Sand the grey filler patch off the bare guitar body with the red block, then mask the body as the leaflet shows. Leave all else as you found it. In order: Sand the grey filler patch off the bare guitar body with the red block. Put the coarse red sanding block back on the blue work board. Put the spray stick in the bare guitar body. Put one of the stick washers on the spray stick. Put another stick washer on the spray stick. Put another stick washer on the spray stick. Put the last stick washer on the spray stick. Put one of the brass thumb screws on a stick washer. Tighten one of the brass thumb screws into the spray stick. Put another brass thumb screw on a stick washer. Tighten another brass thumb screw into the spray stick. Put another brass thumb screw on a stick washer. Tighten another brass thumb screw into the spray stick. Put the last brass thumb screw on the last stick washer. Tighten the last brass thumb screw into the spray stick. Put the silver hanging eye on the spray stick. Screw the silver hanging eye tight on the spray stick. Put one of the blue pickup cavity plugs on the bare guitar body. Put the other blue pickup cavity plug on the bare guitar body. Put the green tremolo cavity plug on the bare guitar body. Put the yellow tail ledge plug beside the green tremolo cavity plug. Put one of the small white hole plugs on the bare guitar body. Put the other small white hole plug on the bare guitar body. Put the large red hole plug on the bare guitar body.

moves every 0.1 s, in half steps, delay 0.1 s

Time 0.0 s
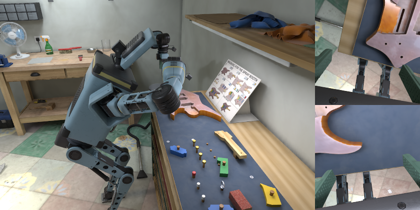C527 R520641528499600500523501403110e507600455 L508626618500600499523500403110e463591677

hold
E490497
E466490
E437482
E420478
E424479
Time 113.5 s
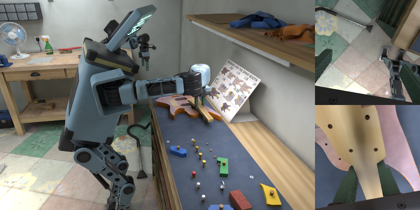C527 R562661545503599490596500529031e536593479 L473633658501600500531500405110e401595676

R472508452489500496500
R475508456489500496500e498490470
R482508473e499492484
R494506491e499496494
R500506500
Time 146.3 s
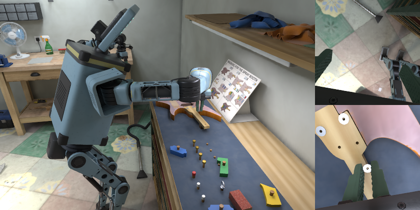C527 R558660537500600499600500509013e532594467 L431633661501600500550500414110e356595663

R490500532e502496530
R494500516e500492514
hold
hold
hold
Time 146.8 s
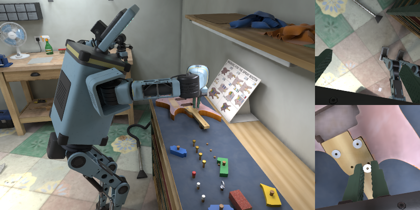C527 R556660545500600500600500509013e532593474 L431633661501600500550500414110e356595663

hold
R502510500
R504518500500500498500
R502520500
R500516500
R500512500
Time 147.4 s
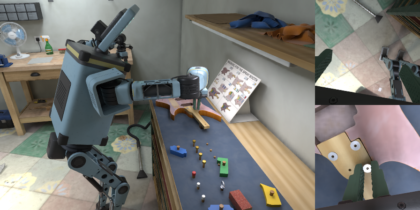C527 R557663545501600500600499509013e533595474 L431633661501600500550500414110e356595663

hold
hold
R500502498
hold
R500502498
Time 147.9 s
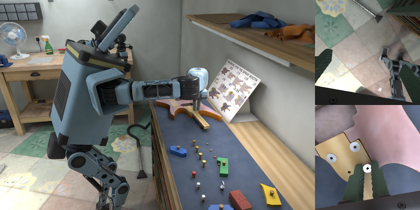C527 R556665545501600500600499509013e533596474 L431633661501600500550500414110e356595663

hold
R500502498
hold
R500502500500500500510
R500502500500500500508
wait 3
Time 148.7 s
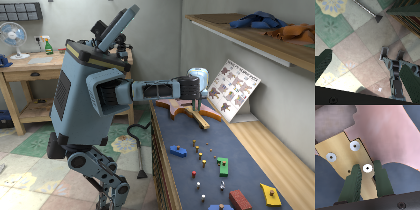C527 R556665545501600500600499509021e533596474 L431633661501600500550500414110e356595663

hold
R498488488500500500503
R494472470
R491470440500506500500
R485482410500514500500
R484494396500516500500e479492400
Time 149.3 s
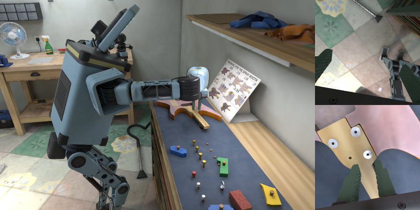C527 R555660538501600500600499508024e532594466 L431633661501600500550500414110e356595663

R482498394500516500500
R481500396500514500500
R482500394500514500500
R482500394500514502500
R482500394498514502500
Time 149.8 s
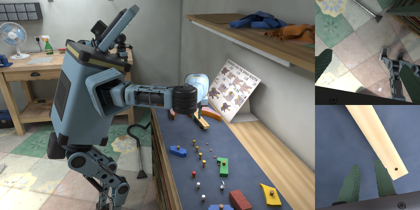C527 R550660510501600501600499493024e524594438 L431633661501600500550499414110e356595663

R482500394498514500500
R482500396498514500500
R482500394500514502500
R482500394500514500500
R482502394498514500500
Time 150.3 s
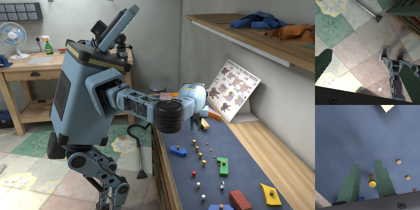C527 R544660481501600500598500480024e506599415 L431633661501600500550499414110e356595663

R482500396498514502500
R482500394500514502500e415524453
R482500394500514500500e415530459
R480500394500514500500e418526465
R480500396500514500500e420516471
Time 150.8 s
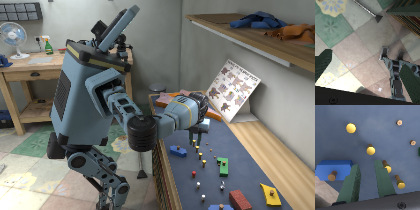C527 R539660453500600500595500467024e484605400 L431633661501600500550500414110e356595663

R480502396498514500500e428514479
R481500396498514500500e432516483
R482500394500514502500e438514487
R482500396500514500500e444512491
R480500396500514500500e450510495
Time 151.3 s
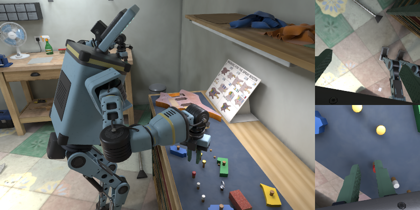C527 R534660424500600501589500455024e464610394 L431633661501600500550500414110e356595663

R480500396498516500500e456508495
R482500396498514500500
R482502396500514500500
R482506396500516500500
R481512402500516500500e488504500
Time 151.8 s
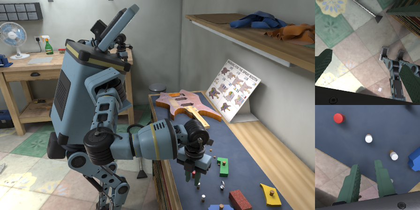C527 R528660396500600501583500444024e452611393 L431633661501600500550500414110e356594663

R485524420498512500500e494508500
R491534444498506500500e496510502
R496534470
R498528488
R500512498
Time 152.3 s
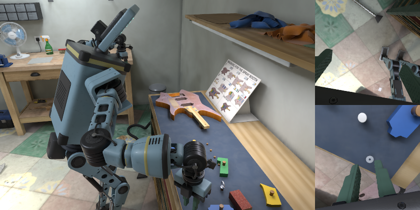C527 R525667377500600500577500437024e450613393 L431634660500600500550500414110e356595663

hold
hold
R502510500
R504520498
R504524498
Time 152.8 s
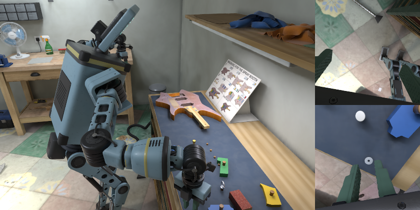C527 R525669377500600500577500437024e450613393 L431633661501600500550500414110e356595663

R502526500
R500520500
R500514500
hold
hold
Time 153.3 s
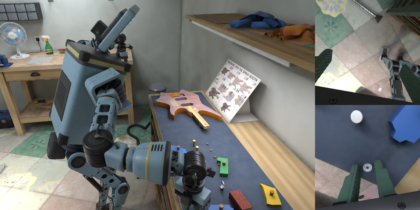C527 R525675377500600500577500437024e451614394 L431633661501600500550500414110e356595663

hold
hold
R502502500500502500476
hold
R502502500500500500500
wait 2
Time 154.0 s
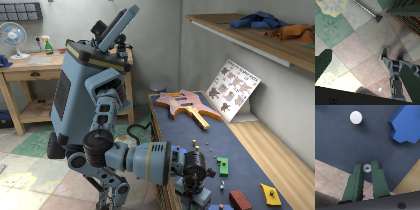C527 R525675377500600500577500436014e452614394 L431633661501600500550500414110e356595663

hold
R500480500
R500456504e496494498
R502440528e496490500
R507438558e498494500
R511458584500502500500
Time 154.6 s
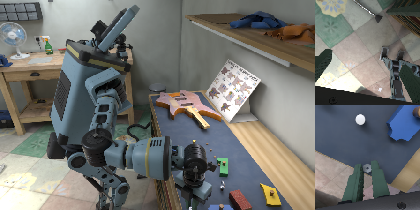C527 R526667379500600500577500436014e451612393 L431633660501600500550500414110e356595663

R515480598
R514494604500502500500
R514498606e526502498
R514500608502504500500e532502502
R516500608e542500505
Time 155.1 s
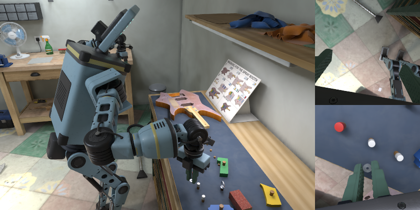C527 R529661402500600499576499435014e454612393 L431633661501600500550500414110e357595663

R514502606e548492505
R516500606500502500500e554490507
R514500606e562492511
R516500606502502500500
R514500606502504500500
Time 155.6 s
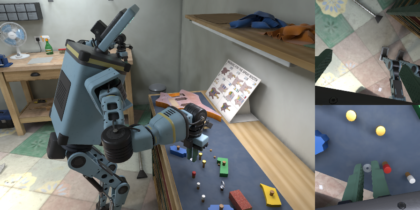C527 R533661431500600499574499433014e468610395 L431633661501600500550500414110e356594663

R514500606
R514500606
R516500606500502500500
R514498608
R514500608502502500500
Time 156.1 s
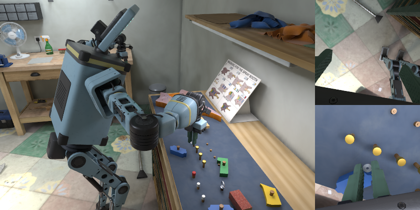C527 R537661460500600500573500432014e490603403 L431633661501600500550500414110e356594663

R514500608
R514500606502502500500e579474569
R514498608e575468577
R514498608500502498500e569474583
R512498608500504500500e563484587
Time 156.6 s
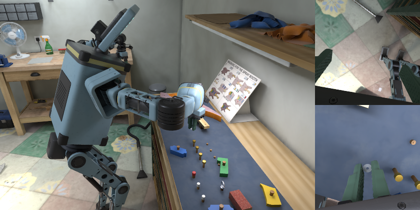C527 R542661492500600500572500430014e513596422 L431633660501600500550500414110e356595663

R514500608502504500500e557484595
R514500606
R512498606502502500500
R512498606
R513500604500502500500
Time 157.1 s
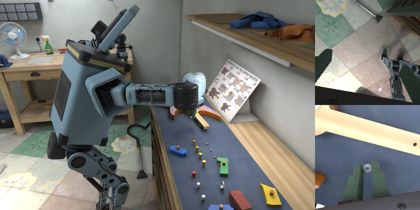C527 R546660520499600500569500428014e527592448 L431633661501600500550500414110e357595663

R511500590e519496590
R509500570502502498500e509492566
R507498548502502498500
R504500532
R502502516
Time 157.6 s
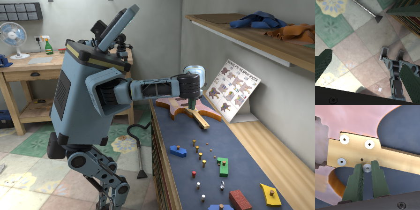C527 R549660542500600500568500427014e532591469 L431633661501600500550500414110e356594663

hold
hold
hold
hold
R500510500
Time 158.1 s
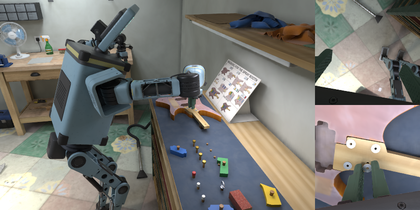C527 R549660544500600500568500427014e532591471 L431633661501600500550500414110e356594663

R500520500
R500522498
R500516500
R500510500
R500506500
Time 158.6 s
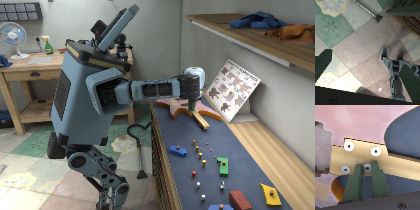C527 R549664544500600500568500427014e532593471 L431633661501600500550500414110e356594663

hold
hold
R500502500500500500510
R500502500500500500507
hold
